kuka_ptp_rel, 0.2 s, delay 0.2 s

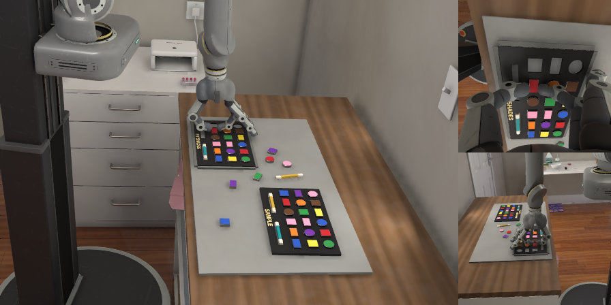R joints -31 46 -2 132 -26 -2 45, 387 171 23, 5 1 -100, 98 20 5, 14, tips 0 -21 158, 30 110 169, 0 16 160, -30 114 165. Torso joints 927. Base. Camera 517 -1406 899, -4 86 -52, 99 10 8

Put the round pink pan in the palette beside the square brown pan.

PTP_REL {A1 5.46, A2 -1.27, A3 2.29, A4 -1.38, A5 -3.06, A6 3.37, A7 -3.52}
GRIP(28.8)
SET_thumb({thumb_x 0.0, thumb_y -4.6, thumb_z 0.0})
SET_index({index_x 0.0, index_y -1.3, index_z 1.6})
SET_middle({middle_x 0.0, middle_y 5.0, middle_z 0.1})
SET_ring({ring_x 0.0, ring_y 1.5, ring_z -1.4})
